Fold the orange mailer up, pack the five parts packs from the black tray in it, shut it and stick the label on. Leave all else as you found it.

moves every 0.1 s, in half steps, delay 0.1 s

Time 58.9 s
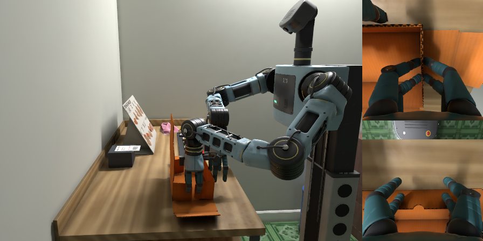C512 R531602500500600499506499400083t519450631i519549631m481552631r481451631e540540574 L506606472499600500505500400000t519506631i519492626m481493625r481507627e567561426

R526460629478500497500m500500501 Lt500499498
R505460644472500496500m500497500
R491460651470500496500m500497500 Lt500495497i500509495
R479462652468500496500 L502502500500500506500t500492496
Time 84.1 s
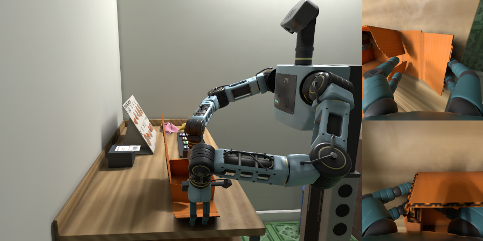C512 R510619524500600499506499400027t519478609i519522609m481522609r481478609e542542590 L507606445497587550505550414089t518553631i519447631m481447631r481553631e585561411

L493508557478500499500
Rm500503503 L495506548472500498500
L496498540466500498500t501500499
L496488534462500496500
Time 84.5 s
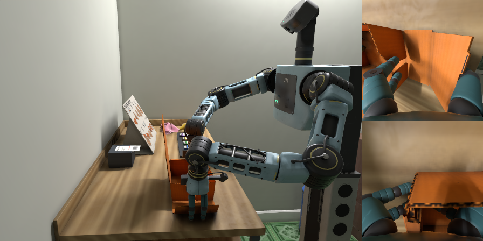C512 R510619524500600499506499400027t519478609i519522609m481522609r481478609e542542590 L506607453498592539505539408090t518553631i519447631m481447631r481553631e582562414

L496474530466500498500t501500500
L496460528472500498500
L496444532490500499500
Ri500506505m500504504 L496430538506500500500
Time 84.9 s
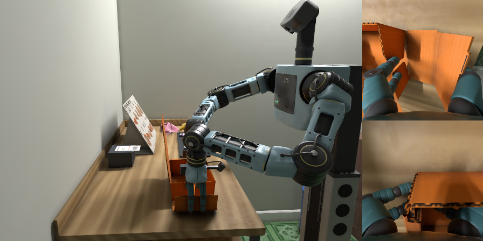C512 R510619524500600499506499400027t519478609i519522609m481522609r481478609e542542590 L506604457498598522506522403090t519553631i519447631m481447631r481553631e577561416

Ri500507505 L495424546522500501500t499500500
L495426554530500502500
L494434563536500502500
L494444568538500502500
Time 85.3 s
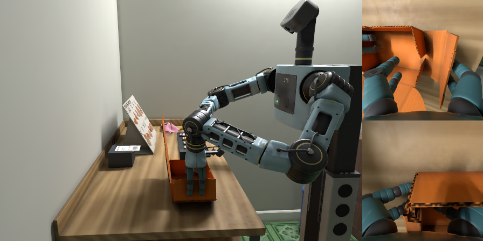C512 R510619524500600499506499400027t519478609i519522609m481522609r481478609e542542591 L506592464498595532506532405091t519554631i519447631m481447631r481554631e574560418

L494456570540500502500t500498500
L494470566538500502500r500497501
L495484550530500502500
Lt500498501
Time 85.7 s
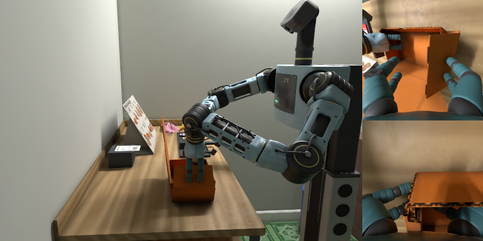C512 R510619524500600499506499400027t519478609i519522609m481522609r481478609e542542591 L505585475497587550505550413090t518553631i519447631m481447631r481554631e573562420

hold
hold
Ri500508505
hold
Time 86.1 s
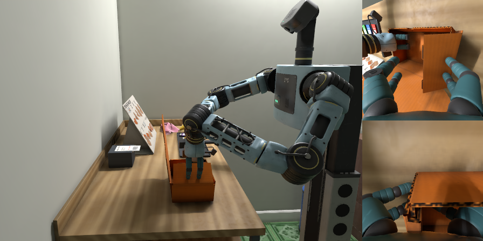C512 R510619524500600499506499400027t519478609i519522609m481522609r481478609e542542591 L505584477496584554505554416089t518552631i519447631m481447631r481552632e574563421

L498504494t500496500i500505500m500505500r500496500
L501504458
L505502414i500505500
L508502377t500496500i500505500m500505500r500496500
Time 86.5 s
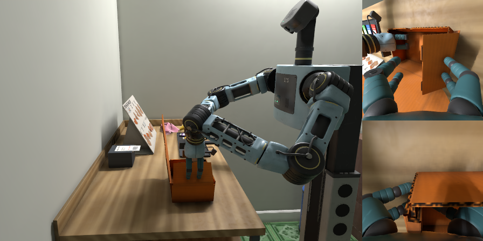C512 R510619524500600499506499400028t519478609i519522609m481522609r481478609e542542590 L505584475496584554505555416082t518549631i519451631m481451631r481549631e574563421

L513502361t500501500i500505500m500505500
L521502358r500496500
L533508360t500495500i500508500m500507500r500493500
L542520363t500483499i500523498m500523498r500478498
